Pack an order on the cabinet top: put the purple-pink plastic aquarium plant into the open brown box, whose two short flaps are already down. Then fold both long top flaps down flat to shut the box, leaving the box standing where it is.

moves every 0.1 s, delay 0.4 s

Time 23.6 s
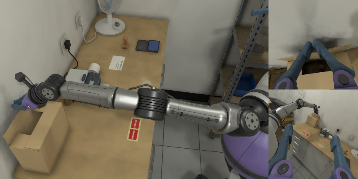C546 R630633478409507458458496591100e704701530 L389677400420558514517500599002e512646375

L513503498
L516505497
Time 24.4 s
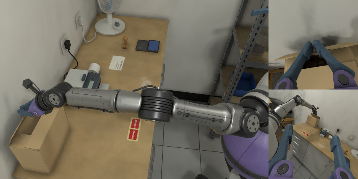C546 R631633478409507458458496591100e704701530 L395682398419557514517500599002e516637368

L503510500
L502508500
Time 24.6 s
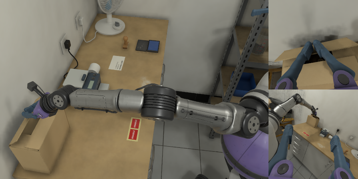C546 R631633478409507458458496591100e704701530 L398685398419557514517500599002e517634367

L501506500
L500505500
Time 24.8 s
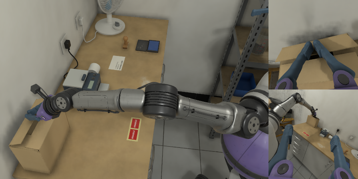C546 R631633478409507458458496591100e704701530 L400688397419557514517500599002e518633367

L500504500
hold
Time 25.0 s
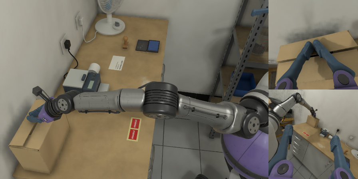C546 R631633478409507458458496591100e704701530 L401690397419557514517500599002e518632368

hold
L503492499
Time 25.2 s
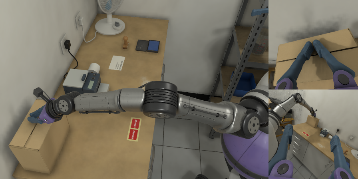C546 R631633478409507458458496591100e704701530 L401691397419557514517500599002e518632368

L508481499500500500516
L518471498
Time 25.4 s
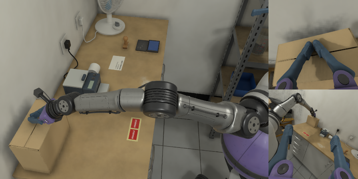C546 R631633478409507458458496591100e704701530 L401692397419557514517500599001e518632369

L528467497500500500540
L535468495500500499533
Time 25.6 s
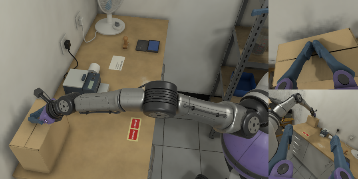C546 R631633478409507458458496591100e704701530 L401692397419557514517500599000e518632369

L538472493500500499532
L537475493e533468492
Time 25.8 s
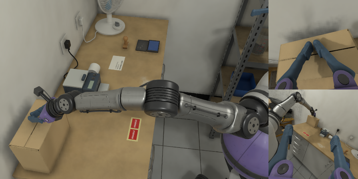C546 R630633478409507458458496591100e704701530 L403688397419557514517500599002e520629368

L533478494499500500516e529476488
L523485496e521486488
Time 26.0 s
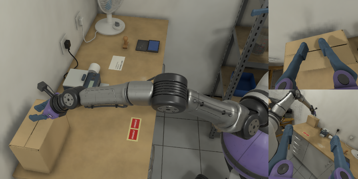C546 R631633478409507458458496591100e704701530 L409681396419557514517500599041e525621367

L513492498e512493491
L506497499
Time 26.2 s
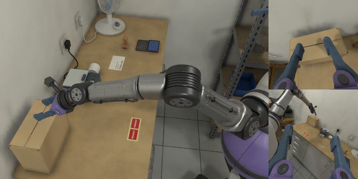C546 R631633478409507458458496591100e704701530 L417675395419557514517500599064e533613365

hold
hold
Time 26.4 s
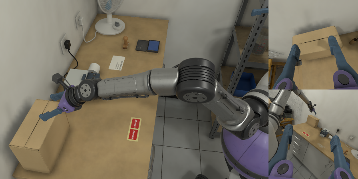C546 R631633478409507458458496591100e704701530 L425670393419557514517500599079e540607363

hold
hold
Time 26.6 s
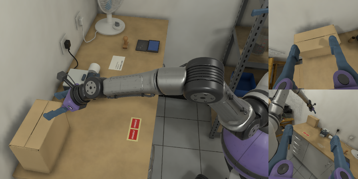C546 R631633478409507458458496591100e704701530 L428668392419557514517500599080e542606361

hold
hold
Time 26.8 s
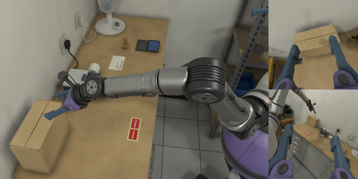C546 R631633478409507458458496591100e704701530 L428667392419557514517500599080e543605360

hold
hold
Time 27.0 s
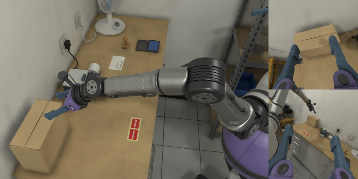C546 R631633478409507458458496591100e704701530 L428668392419557514517500599080e543605360

hold
hold
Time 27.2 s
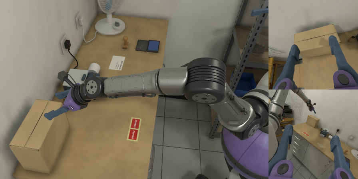C546 R631633478409507458458496591100e704701530 L428667392419557514517500599080e543605360

hold
hold
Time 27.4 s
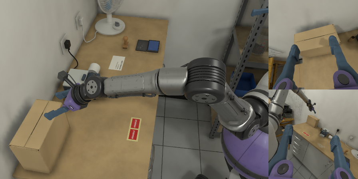C546 R631633478409507458458496591100e704701530 L428667392419557514517500599080e543605360

done
